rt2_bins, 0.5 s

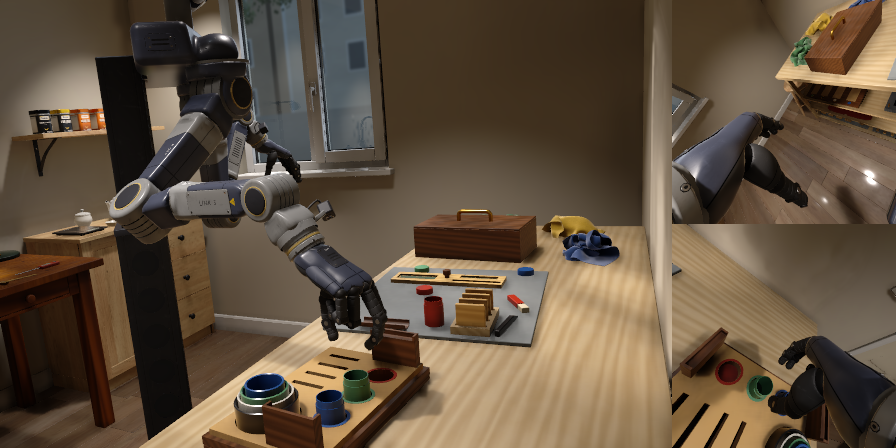R 170 -661 125, 0 -1 -100, 62 -78 1, 51, tips 14 14 124, 24 79 125, 7 80 126, -10 40 66, -21 39 60. L 306 333 264, 0 0 -100, -97 -25 0, 96, tips 15 12 123, 21 -106 124, 4 -106 125, -13 -107 122, -28 -104 102. Base. Camera -69 -1398 432, 29 94 -18, 95 -31 -9

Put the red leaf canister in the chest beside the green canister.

0 127 127 128 128 128 128 120 128 128 128 128 128 128 128 128 128 128 128 128 128 128 128 126 127 129 128 127 128 0 128 128 128 128 128 128 128 128 128 128 128 128 128 128 128 133 131 128
